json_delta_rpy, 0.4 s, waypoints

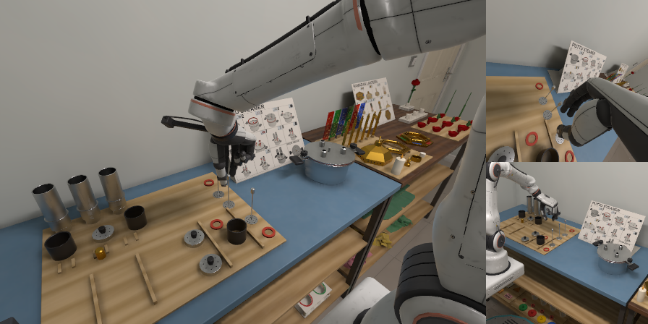R 579 38 186, 2 -1 -100, 67 -75 2, 30, tips 21 41 177, 33 91 178, 9 92 178, -14 57 94, -30 56 84. Base. Camera 79 341 571, 70 -51 -50, -58 -82 2

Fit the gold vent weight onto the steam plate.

{"arm": {"position": {"x": 28.0, "y": 142.6, "z": -11.5}, "rotation": {"roll": 0.7, "pitch": 0.1, "yaw": -0.4}, "thumb": {"thumb_x": 0.0, "thumb_y": -0.3, "thumb_z": 0.1}, "index": {"index_x": 0.1, "index_y": -0.3, "index_z": -0.2}, "middle": {"middle_x": 0.0, "middle_y": -0.2, "middle_z": -0.3}, "ring": {"ring_x": -0.1, "ring_y": 0.2, "ring_z": -0.3}, "little": {"little_x": 0.5, "little_y": 0.6, "little_z": -0.2}}}
